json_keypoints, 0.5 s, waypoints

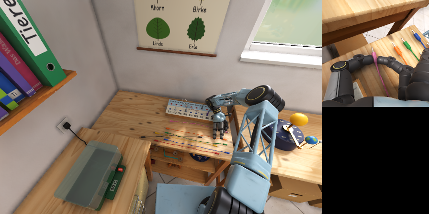R 663 -295 10, -56 -45 -69, -73 67 15, 7, tips 0 -17 158, 30 124 157, 0 14 160, -30 124 158. Base. Camera 21 207 933, 70 4 -72, 5 -100 0
{"arm": {"points": [730.0, -241.5, 93.7, 672.5, -304.5, 8.3, 652.6, -286.1, 12.5], "thumb": [0.0, -16.8, 158.3], "index": [30.3, 124.3, 157.4], "middle": [0.0, 13.9, 160.5], "ring": [-30.3, 123.9, 157.8]}, "base": [0.0, 0.0, 0.000]}

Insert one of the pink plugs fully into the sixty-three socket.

{"arm": {"points": [729.8, -241.2, 93.4, 669.5, -301.8, 8.6, 655.0, -288.4, 11.7], "thumb": [0.0, -7.2, 152.1], "index": [30.3, 116.5, 163.6], "middle": [0.0, -2.8, 150.6], "ring": [-30.3, 115.2, 164.9]}}
